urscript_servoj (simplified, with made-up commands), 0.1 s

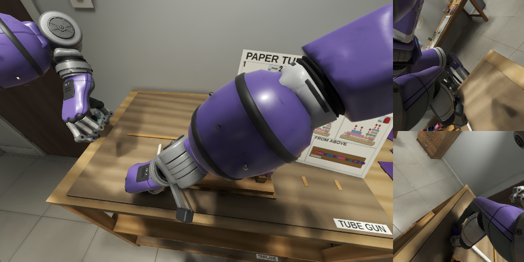R joints 145 -17 -125 110 45 -10 44, 273 229 25, 22 13 -97, -49 87 0, 14, tips 15 26 125, 15 68 125, 6 43 75, -10 40 66. L joints 97 94 -64 107 127 -107 -147, 310 382 142, 21 -31 -93, 93 37 8, 20, tips 16 -23 106, 17 -71 107, 6 -44 74, -10 -41 66. Torso joints 373. Base. Head 28 46. Camera 174 38 434, 61 33 -72, 47 -88 0
right: servoj([2.5250, -0.2980, -2.1847, 1.9157, 0.7816, -0.1742, 0.7764])
right: rq_move(217)
right: set_thumb([0.015, 0.026, 0.125])
right: set_index([0.015, 0.068, 0.125])
right: set_middle([0.006, 0.043, 0.075])
right: set_ring([-0.010, 0.040, 0.066])
left: servoj([1.6848, 1.6431, -1.1087, 1.8682, 2.2206, -1.8756, -2.5596])
left: rq_move(202)
left: set_thumb([0.016, -0.023, 0.106])
left: set_index([0.017, -0.071, 0.107])
left: set_middle([0.006, -0.044, 0.074])
left: set_ring([-0.010, -0.041, 0.066])
set_torso([0.373])
set_base([0.000, 0.000, 0.0000])
set_head([0.4896, 0.8032])

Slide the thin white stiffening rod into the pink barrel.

right: servoj([2.5221, -0.2982, -2.1852, 1.9152, 0.7794, -0.1766, 0.7774])
right: rq_move(222)
right: set_thumb([0.015, 0.029, 0.125])
right: set_index([0.015, 0.065, 0.125])
left: set_thumb([0.016, -0.022, 0.106])
left: set_index([0.017, -0.072, 0.107])
left: set_middle([0.006, -0.044, 0.075])
set_head([0.4870, 0.8032])
